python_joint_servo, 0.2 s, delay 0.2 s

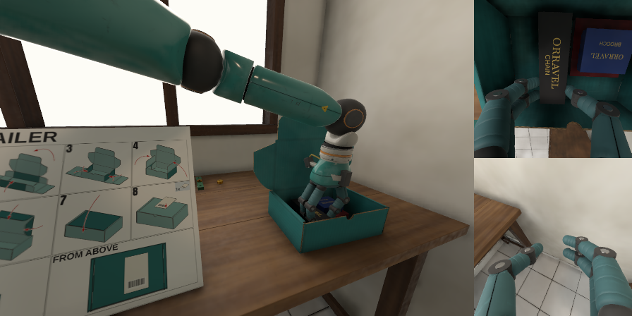R joints 46 63 -32 114 -146 69 -37, 589 -286 177, 78 0 -63, 1 -100 1, 30, tips 0 -24 145, 12 23 147, -12 23 147. L joints 91 42 -90 71 -88 73 18, 562 166 50, 3 6 -100, 86 -50 -1, 36, tips 0 27 145, 12 -27 146, -12 -27 147. Torso joints 478. Base. Head 46 14. Camera 173 67 282, 68 69 -24, 72 -70 0
right.servo_j([0.801, 1.094, -0.561, 1.990, -2.552, 1.204, -0.648])
right.gripper.move(0.030)
right.move_thumb(0.000, -0.024, 0.145)
right.move_index(0.012, 0.023, 0.147)
right.move_middle(-0.012, 0.023, 0.147)
left.servo_j([1.584, 0.732, -1.573, 1.240, -1.536, 1.273, 0.309])
left.gripper.move(0.036)
left.move_thumb(0.000, 0.027, 0.145)
left.move_index(0.012, -0.027, 0.146)
left.move_middle(-0.012, -0.027, 0.147)
torso.move(0.478)
base.move(0.000, 0.000, 0.000)
head.move(0.798, 0.245)

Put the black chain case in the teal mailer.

right.servo_j([0.800, 1.093, -0.562, 1.989, -2.553, 1.204, -0.648])
left.servo_j([1.561, 0.706, -1.607, 1.207, -1.539, 1.224, 0.303])
left.gripper.move(0.031)
left.move_thumb(0.000, 0.026, 0.145)
left.move_index(0.012, -0.026, 0.146)
left.move_middle(-0.012, -0.026, 0.146)
head.move(0.795, 0.245)
